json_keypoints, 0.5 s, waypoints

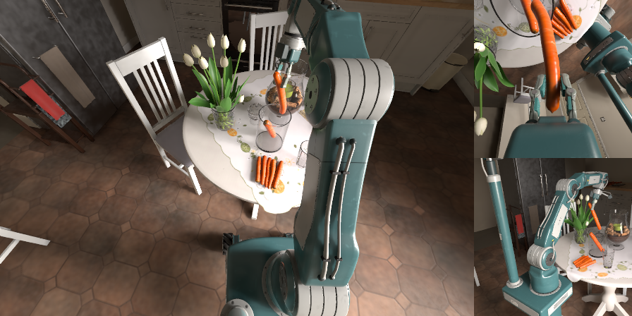R 551 14 364, -30 17 -94, -82 -55 16, 22. Base. Camera 14 154 721, 57 0 -82, 0 -100 0
{"arm": {"points": [587.1, -6.2, 477.1, 568.7, 25.2, 360.8, 534.3, 2.4, 367.6]}, "base": [0.0, 0.0, 0.000]}

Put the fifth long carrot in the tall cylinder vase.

{"arm": {"points": [608.2, -19.1, 338.7, 580.6, 6.4, 224.3, 563.7, -4.8, 227.7]}}
